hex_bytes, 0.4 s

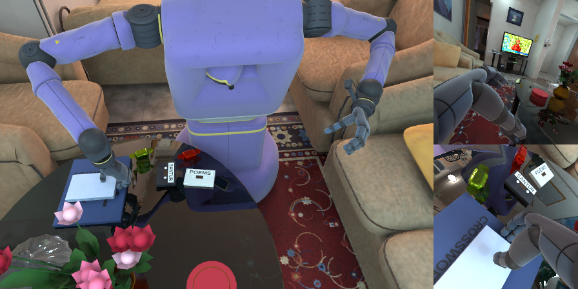R -349 774 586, -51 86 -3, 86 51 7, 37, tips 17 15 105, 26 67 106, 7 67 106. L 336 613 606, -78 52 -34, -26 23 94, 83, tips 17 11 104, 26 -92 107, 7 -92 107. Camera 814, -1 72 69, 100 2 0

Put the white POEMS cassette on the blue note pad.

8058397C879E8077F97178017D780180081280780081F807800800800800800800000800800800800800800800800800
